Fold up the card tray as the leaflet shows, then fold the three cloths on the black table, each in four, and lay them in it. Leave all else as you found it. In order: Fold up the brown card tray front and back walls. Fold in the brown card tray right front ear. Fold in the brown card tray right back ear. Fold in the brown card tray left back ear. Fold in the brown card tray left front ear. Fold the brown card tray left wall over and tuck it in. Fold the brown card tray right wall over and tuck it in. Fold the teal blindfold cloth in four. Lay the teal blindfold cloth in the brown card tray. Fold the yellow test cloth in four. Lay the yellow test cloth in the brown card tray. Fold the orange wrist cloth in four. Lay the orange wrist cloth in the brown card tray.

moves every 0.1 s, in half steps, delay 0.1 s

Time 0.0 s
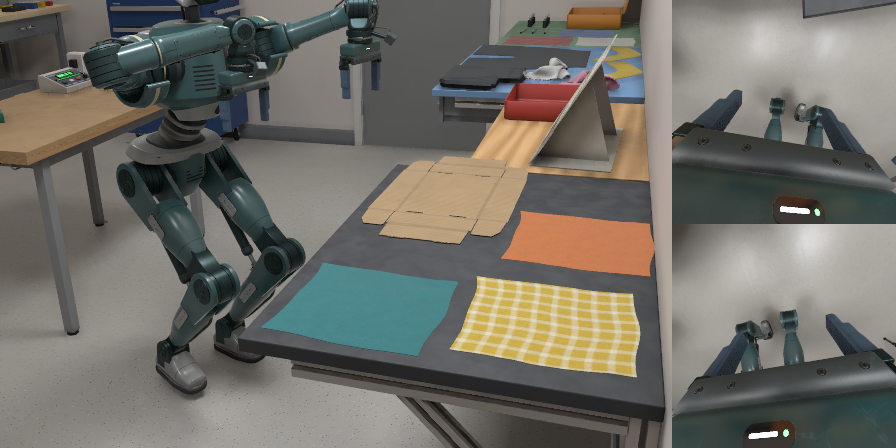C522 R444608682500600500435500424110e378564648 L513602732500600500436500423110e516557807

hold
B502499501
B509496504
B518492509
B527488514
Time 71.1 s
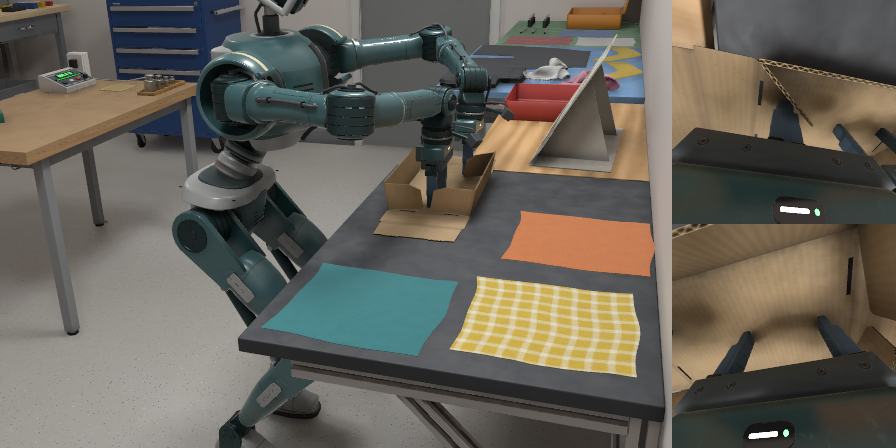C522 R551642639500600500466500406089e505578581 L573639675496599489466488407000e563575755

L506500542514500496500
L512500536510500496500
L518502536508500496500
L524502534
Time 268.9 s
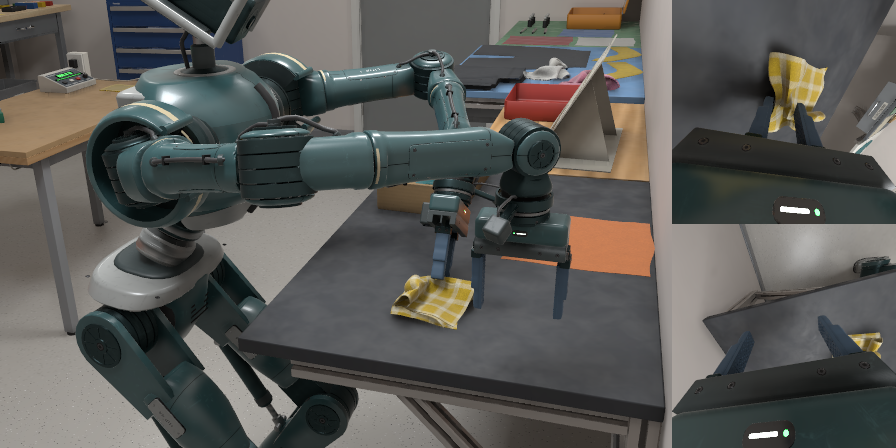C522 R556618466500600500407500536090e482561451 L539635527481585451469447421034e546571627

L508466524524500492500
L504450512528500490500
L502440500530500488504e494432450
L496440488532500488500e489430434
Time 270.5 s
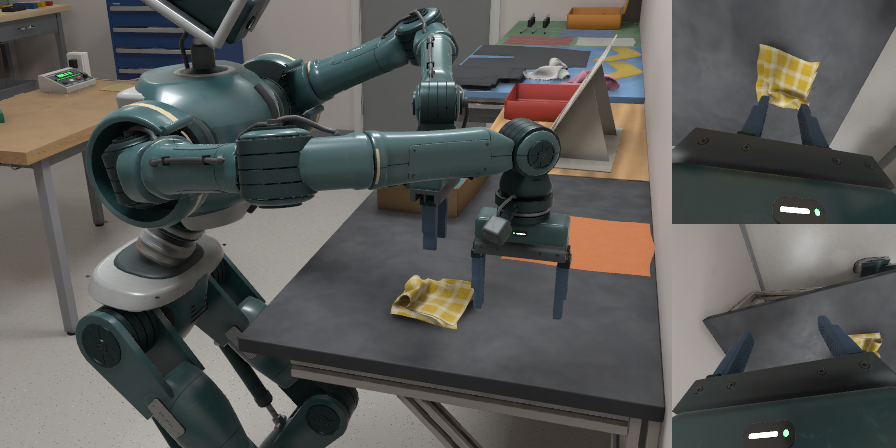C522 R556618466500600500407500536090e482561451 L535615518500600500457500410042e539547592

L492508494500538500500
L492508494500538500500
L492508494500538500500
L492508494500536500503
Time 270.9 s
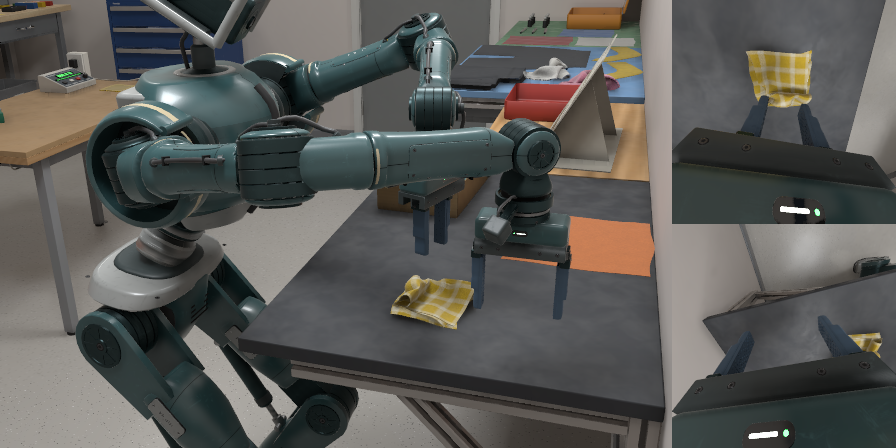C522 R556618466500600500407500536090e482561451 L533617517500600500434500425042e539549591

L492508494500536500500
L492506494500536500500e500504494
L492508494500538500500e500504494
L492508494500536500500
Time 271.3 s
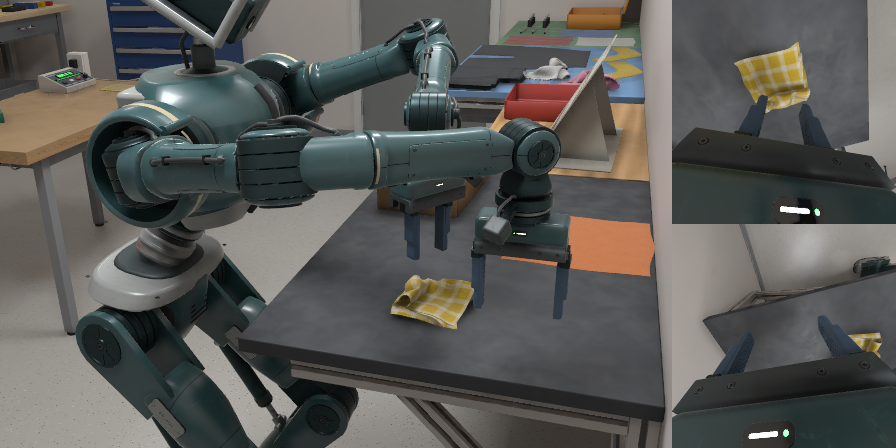C522 R556618466500600500407500536090e482561451 L532618515500600500416500446045e539552589

L492508494500536500503
L492506494500536500500
L492508496500538500500
L492508496500538500500
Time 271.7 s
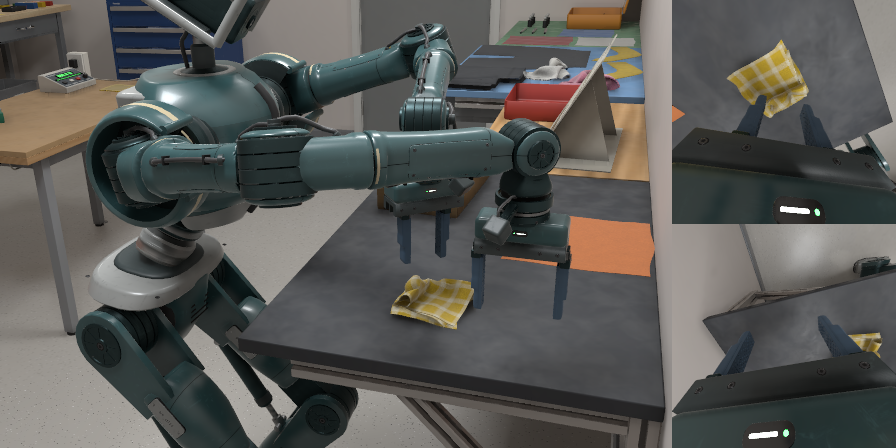C522 R556618466500600500407500536090e482561451 L530620514500600500405500470048e540554588

L492508494500536500500
L492506494500536500500e498502494
L492508494500536500503
L492508494500536500500
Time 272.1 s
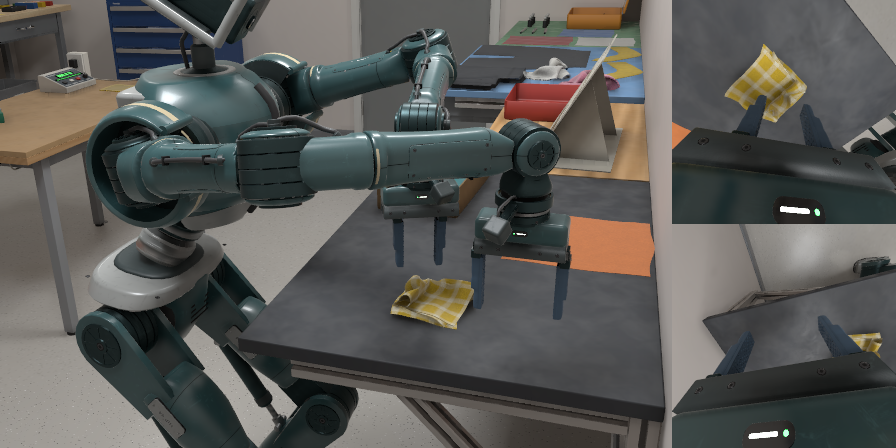C522 R556618466500600500407500536090e482561451 L528621513500600500400500497048e540556587

L492508494500536500503
L492506494500538500500
L492508494500538500500
L492508494500536500500
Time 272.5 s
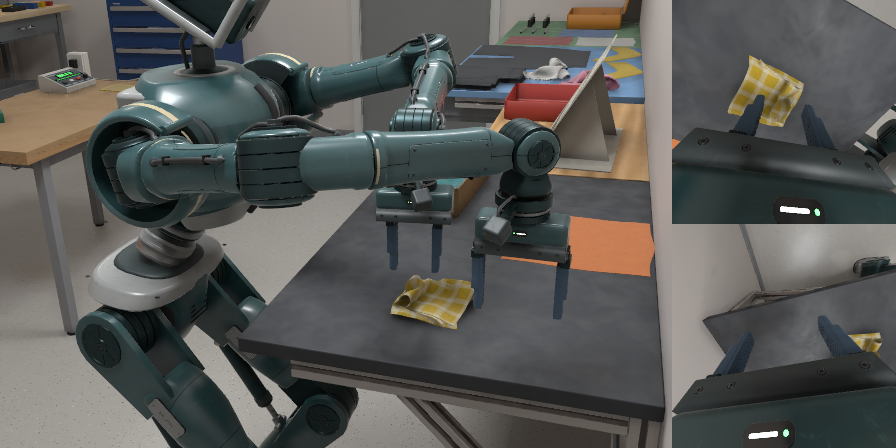C522 R556618466500600500407500536090e482561451 L526623512500600500403500525053e540558585

L492508494500536500500
L492506496498536500500e500504496
L492510496500534500503e500504498
L496524498500522500500e500512492
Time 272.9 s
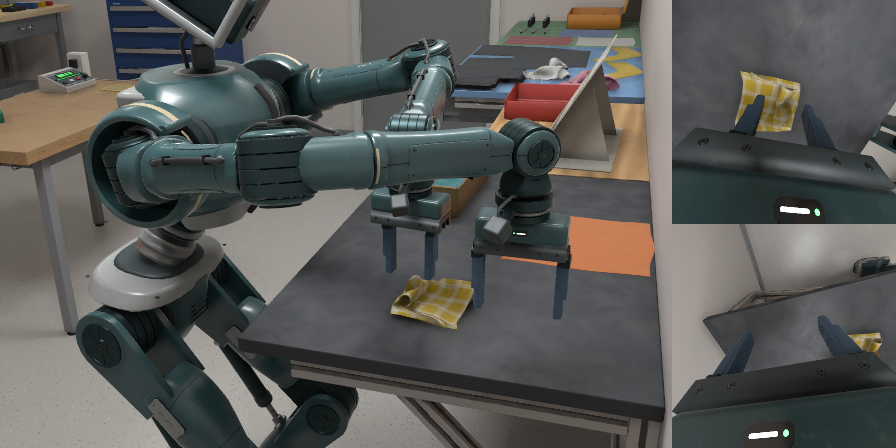C522 R556618466500600500407500536090e482561451 L525625511500600500413500549053e540560584

L498542498e502520494
L500550500
L498546500
L500528500
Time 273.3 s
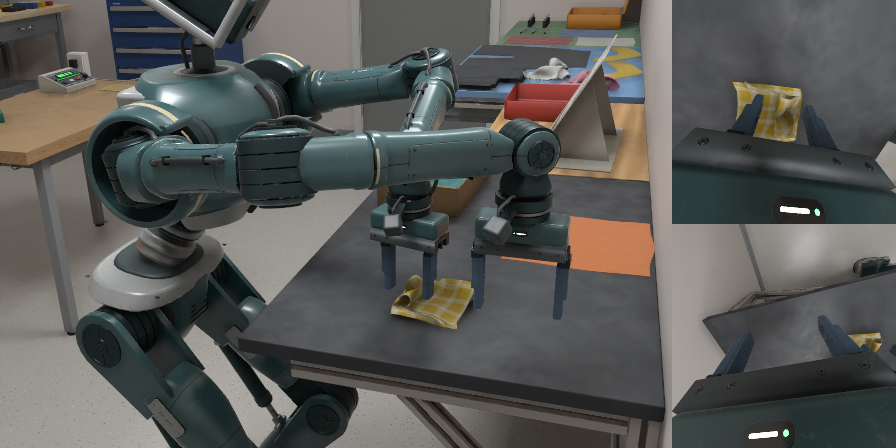C522 R556618466500600500407500536090e482561451 L524633511500600500417500555056e540563583

hold
hold
hold
L500502500500500500486
L500504500500500500473
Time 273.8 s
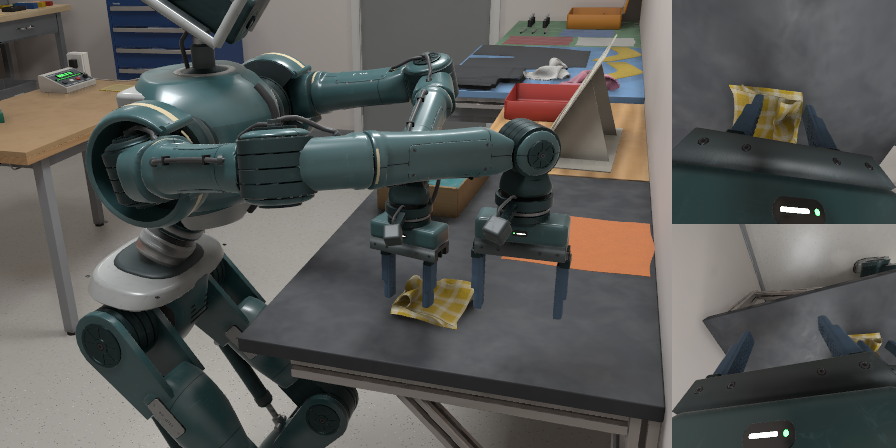C522 R556618466500600500407500536090e482561451 L524636511500600500416500555056e540565582

hold
L500502500500500500460
L500502500
L500504500500500500460
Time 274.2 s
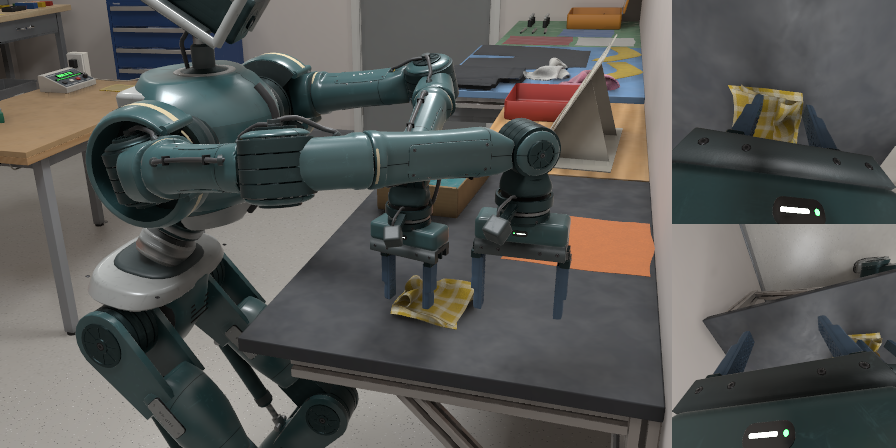C522 R556618466500600500407500536090e482561451 L524636511500600500416500555056e540566582

L500502500500500500460
L500500500500500500465
hold
hold
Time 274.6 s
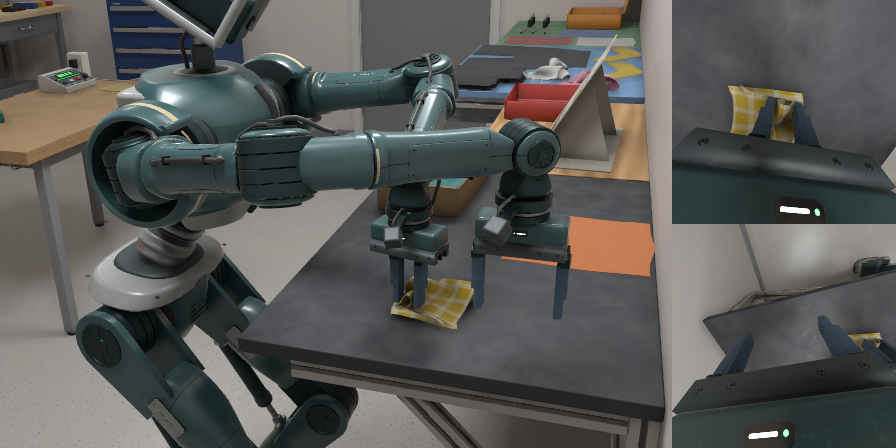C522 R556618466500600500407500536090e482561451 L524637511500600500416500555021e540566582

hold
L500500500500500500497
hold
hold
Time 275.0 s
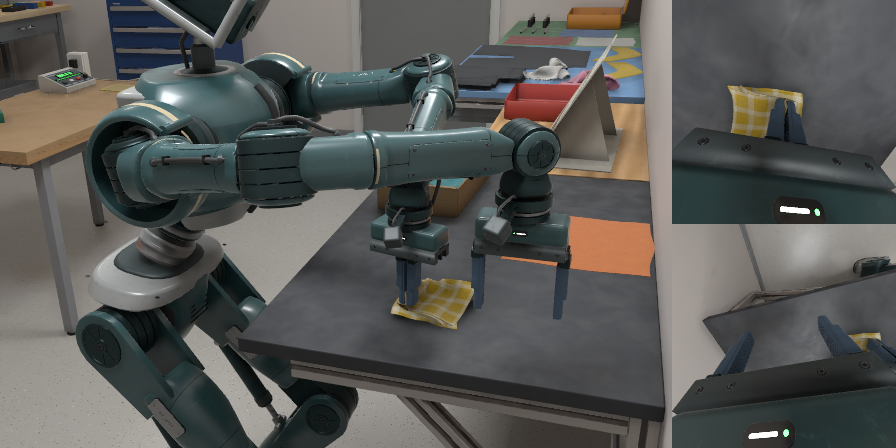C522 R556618466500600500407500536090e482561451 L524637511500600500417500555003e540566582

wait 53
L498490500500486500500
L496482502500472500500
L496478504500466500500
L496480506500464500500
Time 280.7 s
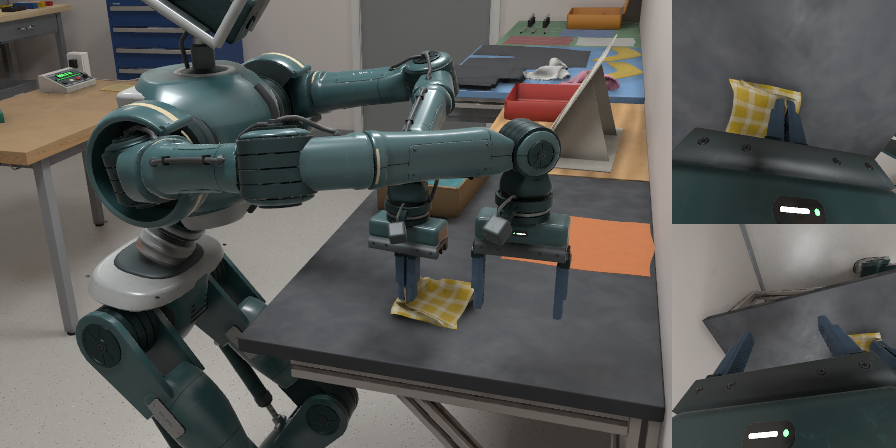C522 R556618466500600500407500536090e482561451 L524634511500600500410500544003e540565583

L496478506500464500500e498478506
L496478508500464500500e498478508
L498480508500466500500e498480508
L498480510500466502500
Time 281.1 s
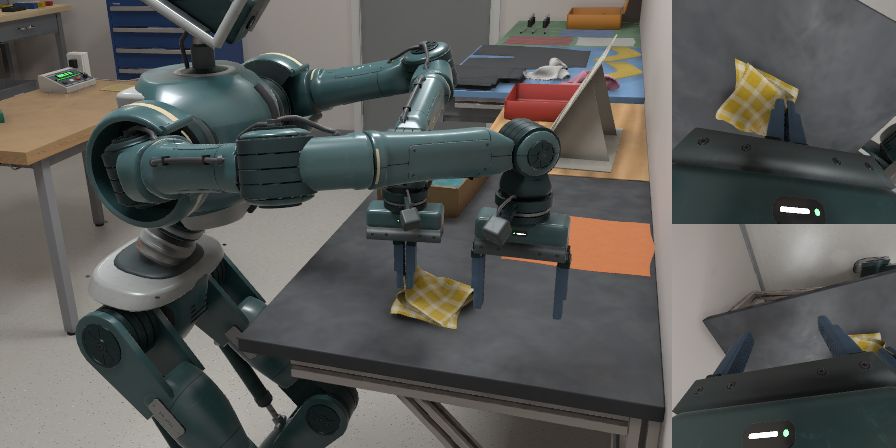C522 R555618466500600500407500536090e482561451 L523630512500600500402500519003e540561584

L500480512500464500500
L500480512500464500500
L500482512502466500500
L500482514502466500500
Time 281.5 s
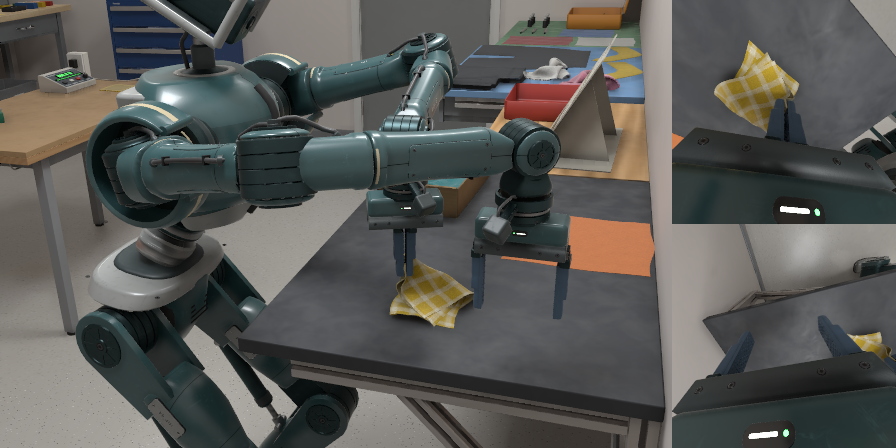C522 R556618466500600500407500536090e482561451 L523625515500600500400500493003e540557586

L500482516500466500500
L502482516500464500500
L502484516500466500500e498478516
L504484516500466500500
